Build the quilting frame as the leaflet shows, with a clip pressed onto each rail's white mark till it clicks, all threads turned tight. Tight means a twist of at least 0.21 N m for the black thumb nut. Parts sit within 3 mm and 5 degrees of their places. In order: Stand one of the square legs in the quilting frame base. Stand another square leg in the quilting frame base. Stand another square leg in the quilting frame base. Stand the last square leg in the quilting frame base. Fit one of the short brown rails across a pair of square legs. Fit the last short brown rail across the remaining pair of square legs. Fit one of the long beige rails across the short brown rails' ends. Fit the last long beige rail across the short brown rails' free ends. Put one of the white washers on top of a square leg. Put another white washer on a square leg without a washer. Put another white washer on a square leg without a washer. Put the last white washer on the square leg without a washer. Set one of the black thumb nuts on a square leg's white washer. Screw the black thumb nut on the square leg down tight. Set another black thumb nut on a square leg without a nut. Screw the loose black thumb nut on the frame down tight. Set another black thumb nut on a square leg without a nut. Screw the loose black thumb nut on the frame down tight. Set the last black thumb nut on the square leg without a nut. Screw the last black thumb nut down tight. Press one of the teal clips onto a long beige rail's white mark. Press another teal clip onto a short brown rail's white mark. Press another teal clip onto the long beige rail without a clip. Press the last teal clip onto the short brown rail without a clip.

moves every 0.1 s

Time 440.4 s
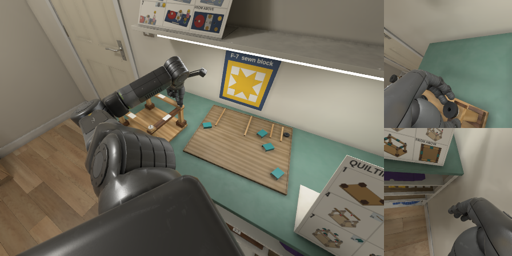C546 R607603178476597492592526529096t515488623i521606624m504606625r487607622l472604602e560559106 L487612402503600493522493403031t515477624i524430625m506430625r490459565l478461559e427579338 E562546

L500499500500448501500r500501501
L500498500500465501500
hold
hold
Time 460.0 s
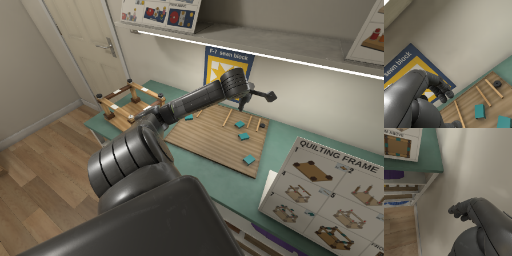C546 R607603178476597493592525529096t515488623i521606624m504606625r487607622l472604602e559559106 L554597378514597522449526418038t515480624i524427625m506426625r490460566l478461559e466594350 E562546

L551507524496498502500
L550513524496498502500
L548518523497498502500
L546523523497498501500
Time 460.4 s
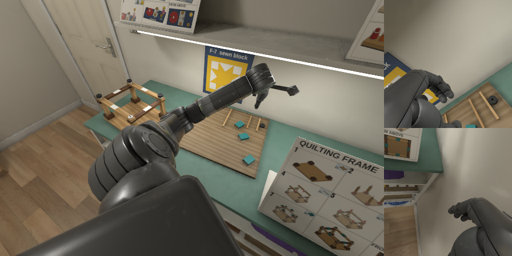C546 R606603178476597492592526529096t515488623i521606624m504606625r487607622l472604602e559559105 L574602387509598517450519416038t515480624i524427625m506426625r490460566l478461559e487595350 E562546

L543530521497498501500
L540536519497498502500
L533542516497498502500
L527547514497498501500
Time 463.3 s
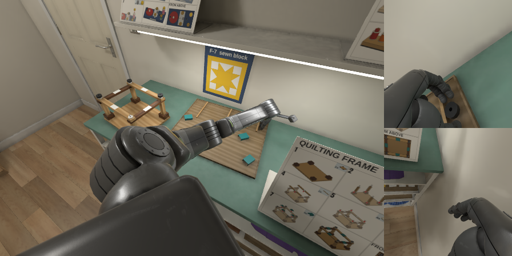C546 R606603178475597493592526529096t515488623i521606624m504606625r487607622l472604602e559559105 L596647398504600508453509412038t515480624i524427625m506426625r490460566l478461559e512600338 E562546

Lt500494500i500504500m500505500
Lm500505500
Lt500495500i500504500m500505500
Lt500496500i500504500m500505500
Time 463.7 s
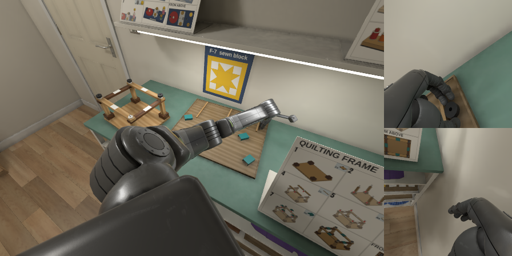C546 R606603178475597493592526529096t515488623i521606624m504606625r487607622l472604602e559559105 L596647398504600508453509412028t515475624i524431625m506432625r490460566l478461559e512600338 E562546

Lt500496500i500504500m500505500
Lt500495500i500504500m500505500
Lt499500500i500504500m500501500
Li500502500
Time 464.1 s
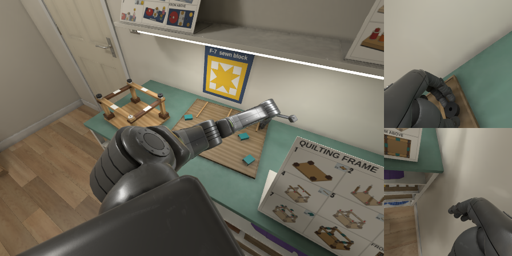C546 R606603178475597493592526529096t515488623i521606624m504606625r487607622l472604602e559559105 L596647398504600508453509412022t515473625i524435625m506436626r490460566l478461559e512600338 E562546

Lt500493498m500504498
Lt501487497i499503499m500506498r500500497l501500498
Lm500506498
Li499504499m500506498r500500497l501499497
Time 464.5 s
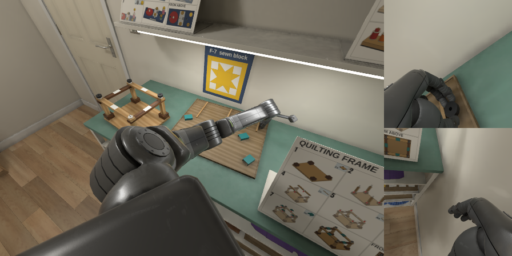C546 R606603178475597493592526529096t515488623i521606624m504606625r487607622l472604602e559559105 L596647398504600508453509412021t515471624i524435625m506436626r490460565l479461558e512600338 E562546

L499493500i499505499r500500497
L499484500l501500498
L499473501501499499500m500507497r500500497l500500498e495494508
L497466501502498499500t501489497l500500498
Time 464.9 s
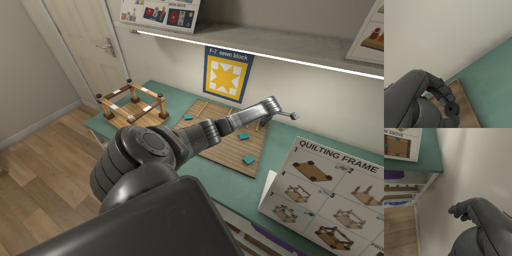C546 R606603178475597492592526529096t515488623i521606624m504606625r487607622l472604602e558559105 L596642398504600508454509412021t515471624i523435626m506436626r490460561l479460555e511599339 E562546

L489457503502496498500t501488497r500499497l500500498
L480452504503495498500i500506498r500499497l500499498
L468452505503494499500t500487496l500499498
L461456505503493499500t500485496m500507498r500499498l500499498
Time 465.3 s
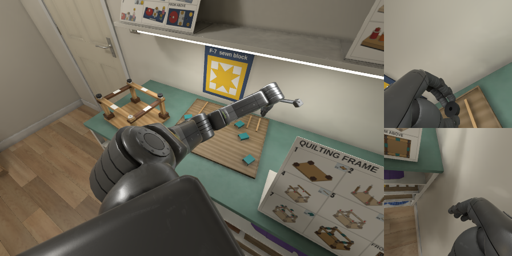C546 R606603178475597493592526529096t515488623i521606624m504606625r487607622l472604602e558559105 L589624399506599513460514410020t516471624i524436625m506436625r490459558l478459552e504597344 E562546

L455463505503493499500
L451468505503493499500r500499499l500499499
L447473504503492499500t501486496i498506498m499508497r500499499e458495511
L446476503502492500500
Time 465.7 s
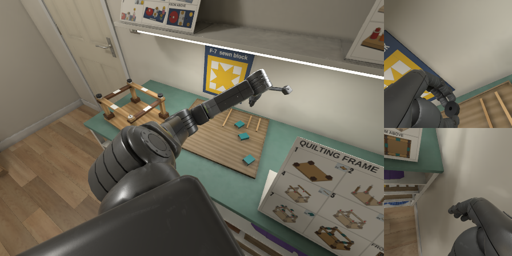C546 R606603178475597493592526529096t515488623i521606624m504606625r487607622l472604602e559559105 L570610401506598518470519407020t515471624i524435625m506436626r490458556l478458551e489597349 E562546

L445480501502492500500
L444483500502491500500
L442485499502491500500
L442487498501491500500
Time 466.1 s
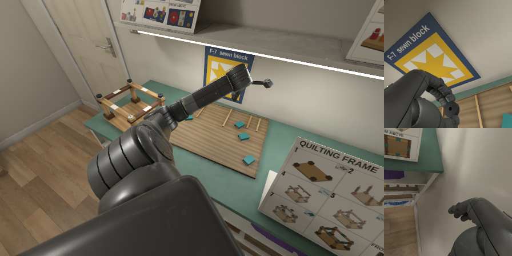C546 R606603178475597493592526529096t515488623i521606624m504606625r487607622l472604602e559559105 L551604401505597522480523405020t515471624i523435625m506436626r490458556l478458551e470594351 E562546

L442490497501491501500
L442491496501490501500
L443492495500490501500
L443493494499490501500
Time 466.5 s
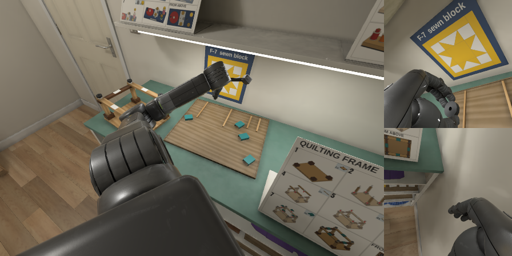C546 R607603178476597493592526529096t515488623i521606624m504606625r487607622l472604602e559559105 L528600400502597525492525403020t515471624i523435625m506436626r490458556l478458551e452591348 E562546

L442495494499490501500
L442497493499490501500
L442498492498490501500e474517472
L442499491498490500500e477516471
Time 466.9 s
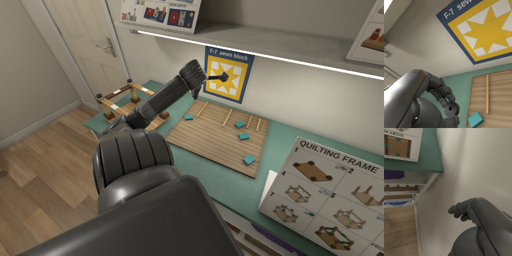C546 R607603178476597493592526529096t515488623i521606624m504606625r487607622l472604602e559559105 L502598397499597523506523403020t515471624i523435625m506436626r490458556l478458551e441597338 E562546

L442500491497491500500
L443501491497491501500
L443502490497491501500
L443503488497491500500e484512468
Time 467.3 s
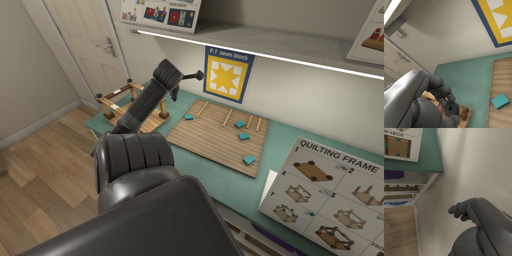C546 R607602178476597493592525529096t515488623i521606624m504606625r487607622l472604602e559559106 L478597393497598520518520404020t515471624i523435625m506436626r490458556l478458551e433604326 E562546

L443504487496491500500e484510468
L444504487496492500500e486508469
L444506486496493500500
L445508485496493500500
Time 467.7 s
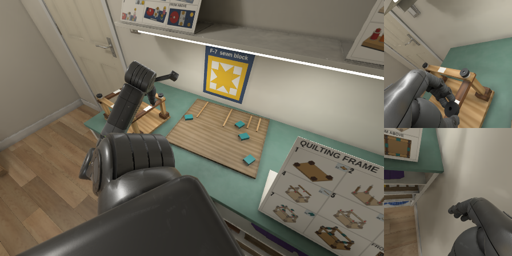C546 R607602178476597493592525529096t515488623i521606624m504606625r487607622l472604602e560559106 L458599388496599515528515405020t515471624i523435625m506436626r490458556l478458551e428608313 E562546

L447510485496493500500
L451512486496494499500
L463514489497496499500
L474514492498497500500e496503478
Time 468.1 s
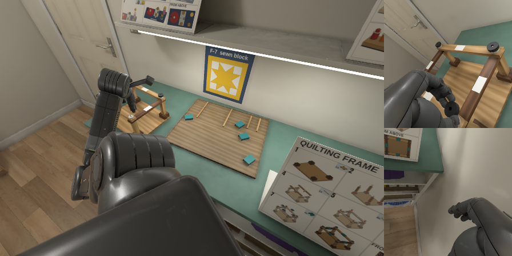C546 R607602179476597493592525529096t515488623i521606624m504606625r487607622l472604602e560559106 L435604382497600509536509407020t515471624i523435625m506436626r490458556l478458551e426611301 E562546

L488509496499498500500
hold
hold
L501500501
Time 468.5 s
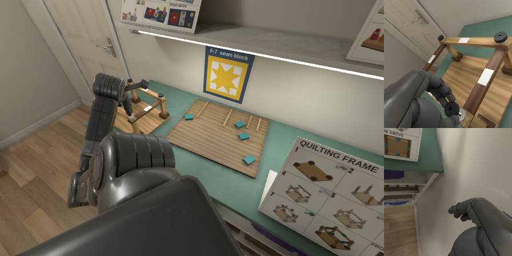C546 R607603179476597493592526529096t515488623i521606624m504606625r487607622l472604602e560559106 L432607381497600508538508408020t515471624i523435625m506436626r490458556l478458551e425612298 E562546

hold
L501500500499500501500
L502501499499500502500
L503501499499500502500t500486496r499499500
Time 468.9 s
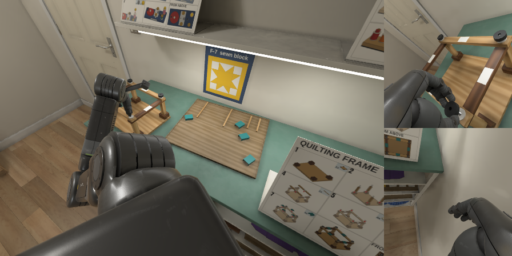C546 R607603179476597493592526529096t515488623i521606624m504606625r487607622l472604602e560559106 L432607380495600507538508408020t515471624i523435625m506436626r490458556l478458551e425611298 E562546

L503501499499500502500
L502502500
L501504501
L501506501
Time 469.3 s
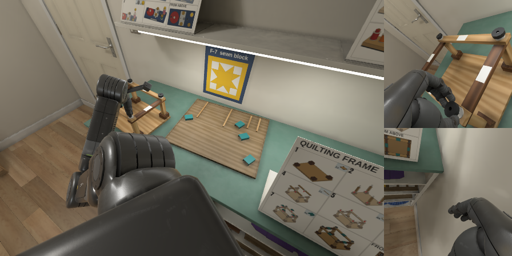C546 R607603179476597493592526529096t515488623i521606624m504606625r487607622l472604602e560559106 L432608380494600506538508408020t515471624i523435625m506436626r489457556l478458551e425611298 E562546

L501505500
L501504500
hold
hold
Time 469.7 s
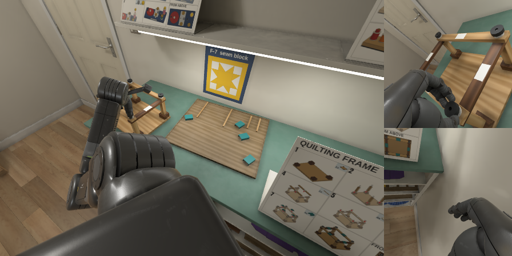C546 R607603179476597493592526529096t515488623i521606624m504606625r487607622l472604602e560559106 L433610380494600506538508408020t515471624i523435625m506436626r489457556l478458551e425612296 E562546

hold
hold
hold
L502499501
hold
L502499500
L502499500
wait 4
L501500501500503500500
L501500500500519500500
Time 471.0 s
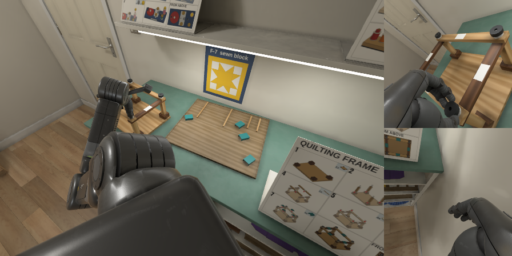C546 R607603179476597493592526529096t515488623i521606624m504606625r487607622l472604602e560559106 L433610380494600506536508407020t515471624i523435625m505436626r489457556l478458551e425612296 E562546

L500500500500537500500
L500500500500547500500
L500500501500550500500
L500500501500550500500
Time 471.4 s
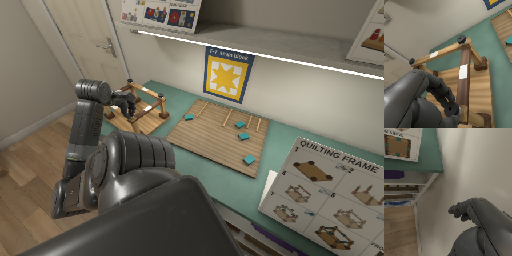C546 R607603179476597493592525529096t515488623i521606624m504606625r487607622l472604602e560559106 L433610380498600508479507403020t515471624i523435625m505436626r489457556l478458551e419608291 E562546

L500500501500550500500e486482511
L500500501500550499500
L500500502500551499500
L500500502500550500500
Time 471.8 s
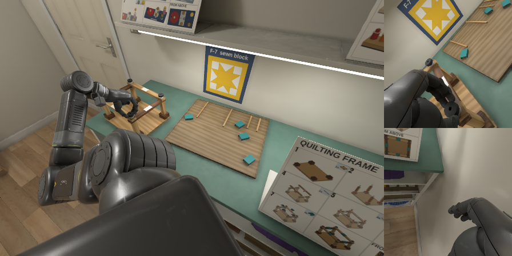C546 R607602179476597493592526529096t515488623i521606624m504606625r487607622l472604602e560559106 L432610381504600507422508438020t515471624i523435625m505437625r489457556l478458551e414599298 E562546

L501500502501547500500t499486496
L501499501500530500500
L502499501500513500500
hold
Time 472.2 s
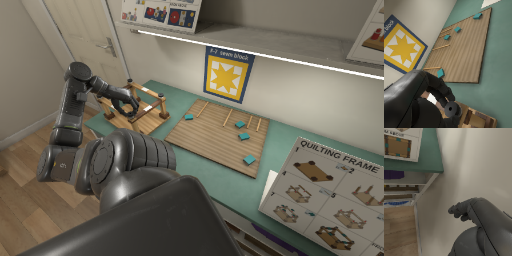C546 R607602179476597492592526529096t515488623i521606624m504606625r487607622l472604602e560559106 L432610381507600505403508479020t515471624i523435625m505437625r489457556l478458551e413592307 E562546

hold
L502500500500499500500t499489497i500505499m500505498
L502500500499494501500t500496499i500502499m500502499
L503500500498477503500t500501500i500499500m500499500
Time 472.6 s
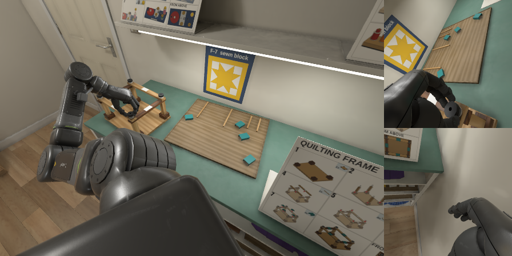C546 R607602179476597493592525529096t515488623i521606624m504606625r487607622l472604602e560559106 L433610381507600505403508478020t515472624i524436625m505437625r489457556l478458551e413593307 E562546

L503500500496459505500t500501500i500498500
L503499500496448504500t500501500i500497500m500498500e503518469
L502499500497446502500t501501500i500497500m500497500
L502499500498445500500t501503500i500496500m500496500
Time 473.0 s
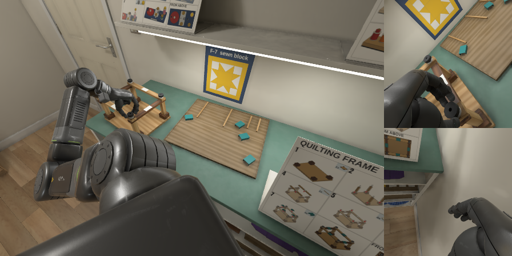C546 R607603179476597492592525529096t515488623i521606624m504606625r487607622l472604602e560559106 L433611381500600501437501423025t515474625i524433625m506434625r489457556l478458551e413599297 E562546

L502499500499445500500i500499500e509516485
L502499501500446500500m500497500r500501502l500501501
L502500501500446500500i500500501l501502503
L501500501500445500500r500502506l501502506
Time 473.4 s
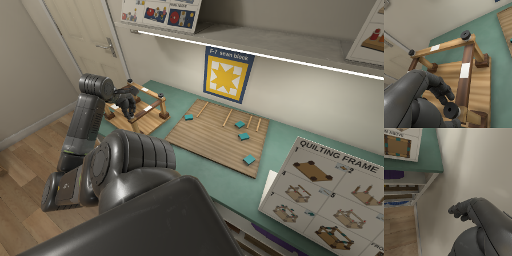C546 R607603179476597493592525529096t515488623i521606624m504606625r487607622l472604602e560559106 L433611381500600500507500400031t515477625i524431625m506430625r490458557l478459552e417604294 E562546

L501499501500449500500i500499501m501499500r500501504l501501503
L501499501500467500500i500499500
L501499501500486501500r500500502l500500502
L500500500499497501500
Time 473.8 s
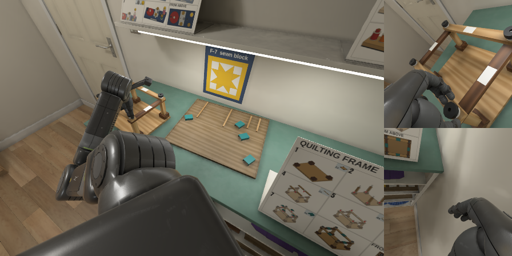C546 R607603179476597492592526529096t515488623i521606624m504606625r487607622l472604602e560559106 L433610381500600501554501416032t515477625i524430626m506430625r490459562l478460556e420606300 E562546

Lr500500502l500500503
L501500500r500500502
Lt500494500i500506500m500505500r500501503l501501502
L501500500500501500500
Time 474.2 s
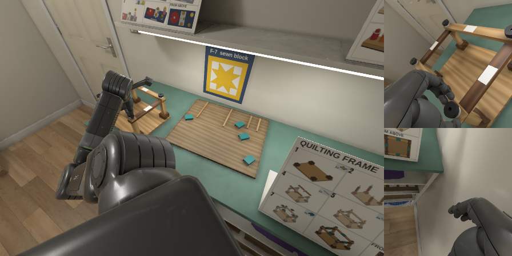C546 R607603179476597493592525529096t515488623i521606624m504606625r487607622l472604602e560559106 L433610381499600500554501416030t515476625i524431626m506430626r490460565l478460559e420606300 E562546

L501500500500503500500t500494500i500506500m500506500
L501500500500505500500t500495500i500506500m500506500
L500500500499517500500t500495499i500503499m500503499
L500500499499537500500t500488496i499505498m500505497r500500497l500500498
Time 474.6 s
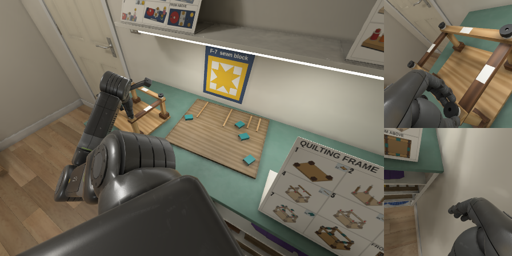C546 R607603179476597493592526529096t515488623i521606624m504606625r487607622l472604602e560559106 L433610381500600500549501413022t515472625i524436626m507435626r490460566l479461560e420606299 E562546

L500500499500553500500t501483494i498507497m499507496l501500497
L500500499500560500500t500484495
L499499500500560499500i499509498m500508498r500500497l501499497
L499499501500561499500e488482509
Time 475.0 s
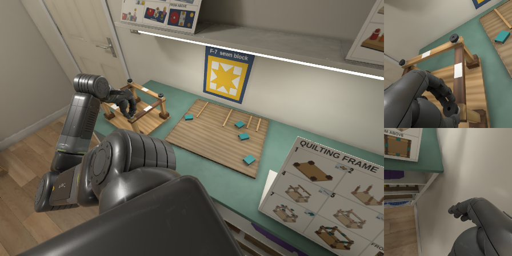C546 R607603179476597493592525529096t515488623i521606624m504606625r487607622l472604602e560559106 L433611380499600499470499405020t517470624i524435625m506434625r490460563l479461557e414601293 E562546

L499499501501561499500m500509497r500500497l500500498
L500499501501561499500t499485496r500499497l500500498
L500499501500561500500
L501499502500561500500r500499497l500499498
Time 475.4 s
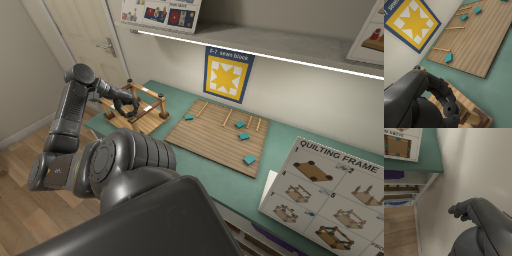C546 R607603179476597493592526529096t515488623i521606624m504606625r487607622l472604602e560559106 L432611380500600500414500450020t516470624i524436626m506435625r490460559l479460554e411592304 E562546

L501499502500547500500
L501499501500526499500
Lt498485495m500508497r500499499l500499498
hold
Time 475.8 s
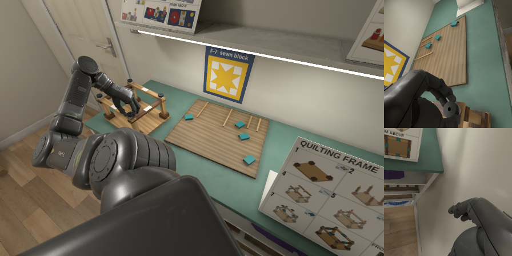C546 R607603179476597492592526529096t515488623i521606624m504606625r487607622l472604602e560559106 L432611380501600501400501501020t516471624i524436626m506435625r490459557l478459552e411586313 E562546

hold
L502499501500499501500t499488497i499506498m500506498r500499499
L502499501500495501500t500496499i500502499m500502499r499500500
L502499501500478501500t501500500i500499500m500499500r500501500l500500501
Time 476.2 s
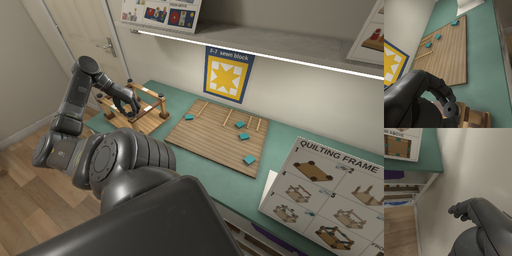C546 R607603179476597493592525529096t515488623i521606624m504606625r487607622l472604602e560559106 L432611380500600500400500499021t516471624i524437625m506435625r490458556l478459551e411586312 E562546

L502499501500459500500t500501500i500498500m500499500
L502499500500449500500t500501500i500498500m500498500
L501499499500446500500t500502500i500498500m500497500
L502499499500446500500t500504500i500494500m500495500r500500502l500501501
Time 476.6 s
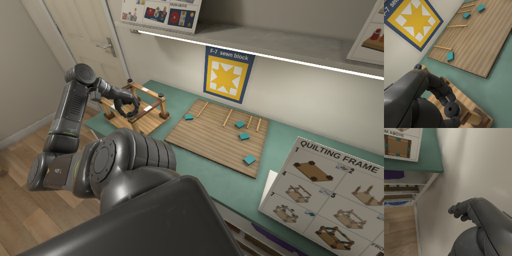C546 R607603179476597492592525529096t515488623i521606624m504606625r487607622l472604602e560559106 L433611381499600500415500447025t515474625i525434626m506433625r490459557l478459552e411594300 E562546

L502499500501447500500t500504500i499495500m500497500r500500504l500500503e507520473
L502500500500446500500t500502500i499497500r500501504l501502505
L502500501500446500500r500500506l501501503
L501499501500446500500e510513501
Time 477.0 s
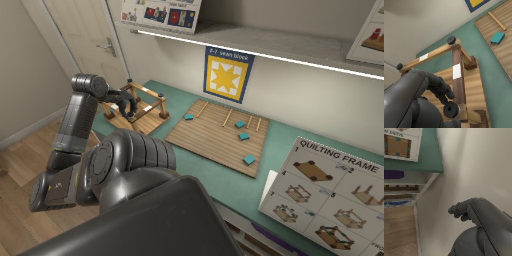C546 R607602179476597493592526529096t515488623i521606624m504606625r487607622l472604602e560559106 L433611381499600500483500401032t515477625i524429626m506430625r490460562l478461556e414600292 E562546

L501499501500446500500l500500502
L501500501500446500500r500500502
L501500501500450500500r500500502
L501499501500468501500l501500502
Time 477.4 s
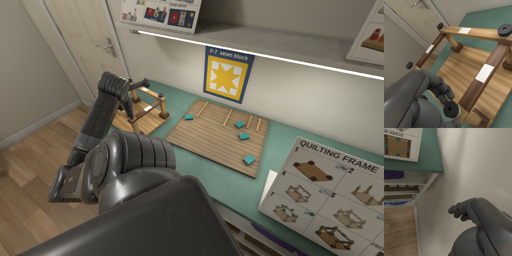C546 R607603179476597493592526529096t515488623i521606624m504606625r487607622l472604602e560559106 L433611381500600501554500416032t515477625i524429626m506430625r490460565l478461558e419605299 E562546

L501499500499486501500
hold
L500500500499500500500
hold
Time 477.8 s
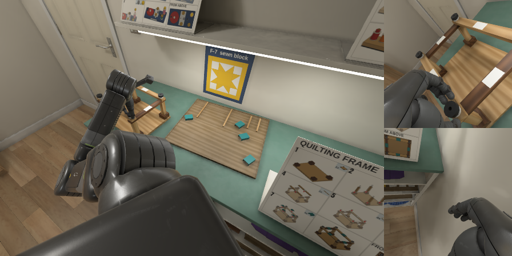C546 R607603179476597493592525529096t515488623i521606624m504606625r487607622l472604602e560559106 L433611380500600500564500423032t515477625i524429626m506430625r490460566l479461559e420605302 E562546

hold
Lt500494500i500506500m500505500
L502500500500502500500
L502500500500504500500i500506500m500505500
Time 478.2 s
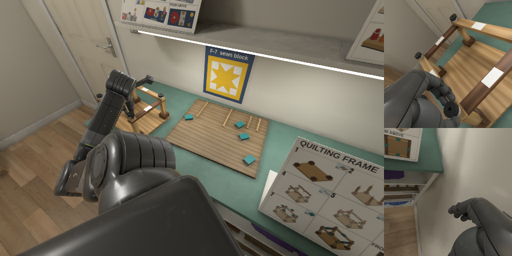C546 R607603179476597493592526529096t515488623i521606624m504606625r487607622l472604602e560559106 L433611381500600500563500422025t516473625i524434626m506433625r490460566l479461559e419605302 E562546

L501499500500508500500t499495500i500506500m500505500
L501500500499524500500t500496499i500503499m500502499
L501500500499542500500t500490497i499505498m500504498r500500497l500500498
L500500500500552500500t501484495i498507497m500506497
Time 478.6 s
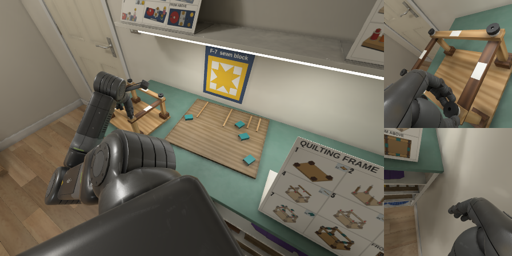C546 R607603179476597493592526529096t515488623i521606624m504606625r487607622l472604602e560559106 L433611380499600499527499404021t516471624i524435625m506434625r490459565l479461558e417604297 E562546

L500499500501554500500m500507497r500500497l501500497
L500499500501555499500t500485496i499508498m500508498r500500497
L499499501501555499500r500500497l501500498
L499499501500554499500r500500497l500500498e493486514
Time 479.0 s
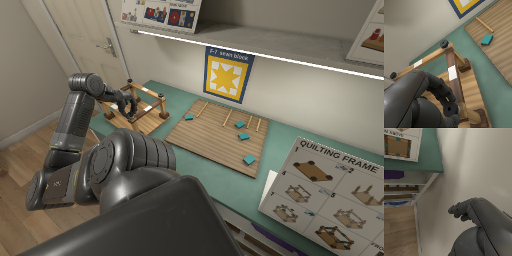C546 R607603179476597493592526529096t515488623i521606624m504606625r487607622l472604602e560559106 L432611380500600500453500412020t516470624i524436625m506435626r490460561l479461555e412598293 E562546

L500499502500554500500m500508497r500500497l500500498e501493528
L500499502500554500500
L501499502500555499500r500499497l500499498
L500499502500555500500e495470536
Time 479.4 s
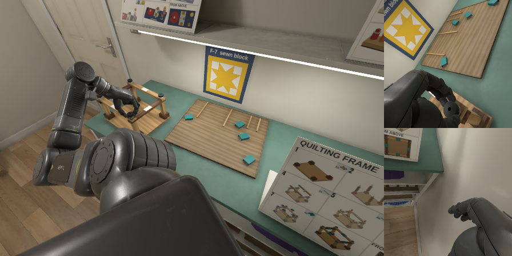C546 R607603179476597493592526529096t515488623i521606624m504606625r487607622l472604602e560559106 L432611381500600500405500468020t517471624i524436625m506435625r491459558l479460553e412593305 E562546

L501499502500551500500
L501499501500533500500r499499498l500499498
L501499501500514500500
L501499501500503500500
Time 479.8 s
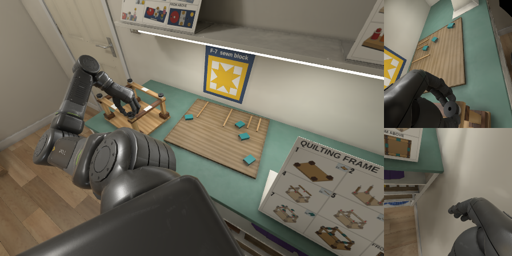C546 R607602179476597492592526529096t515488623i521606624m504606625r487607622l472604602e560559106 L432611381500600501400500506020t517471625i524436625m506435625r490458556l478459551e412585314 E562546

Lt498485495m500507497r500498499
hold
L501499501500499500500t499492498i499504499m500504499r500499500
L502499501500498500500t500500501i500501500m500501500r500501500
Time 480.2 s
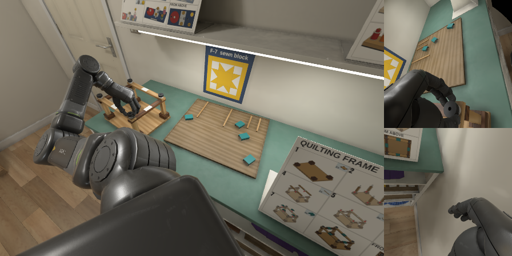C546 R607602179476597493592525529096t515488623i521606624m504606625r487607622l472604602e560559106 L432611381501600501400501506021t517471624i524435626m506435625r490457556l478459551e412585314 E562546

L502499501500487500500t500501500i500499500m500499500
L502499501500468501500t500501500i500498500m500498500
L501500500500452500500t500501500i500498500m500497500
L501499499500446500500t500502500i500497500m500497500
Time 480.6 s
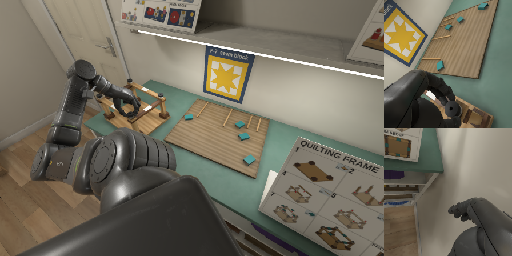C546 R607602178476597492592526529096t515488623i521606624m504606625r487607622l472604602e560559105 L432611381500600500405500469025t517474625i524433626m506433626r490458556l478459551e411591306 E562546

L502499499500447500500t499504500i500496500m500497500r500502503l500501501
L502499499500447500500r500502506l500502505
L502499500500447500500i499498500
L502499500500447500500t499500500m500499500
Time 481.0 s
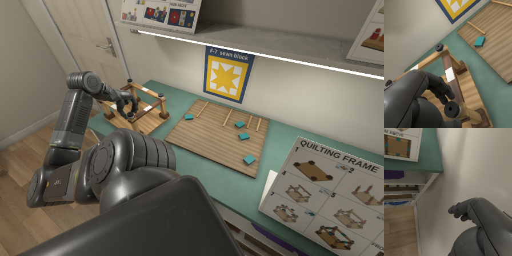C546 R607602179476597493592525529096t515488623i521606624m504606625r487607622l472604602e560559106 L432610381499600500460500408032t516477625i524430626m506430626r490460561l478461555e412598294 E562546

L502499501500446500500r500500502l500499503
L501500501500446500500r500500502l500499503e510513503
L501500501500447500500r500500502
L502500501500447500500r500500502
